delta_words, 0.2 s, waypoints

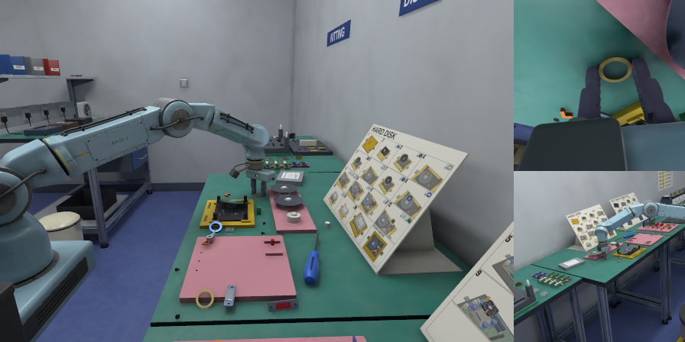R -7 386 1037, 0 100 0, 78 0 -62, 32. Base. Camera 1219, 0 29 96, 100 0 0

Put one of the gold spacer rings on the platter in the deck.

R left 2 up 20 near 2 tipaway 0 close 32
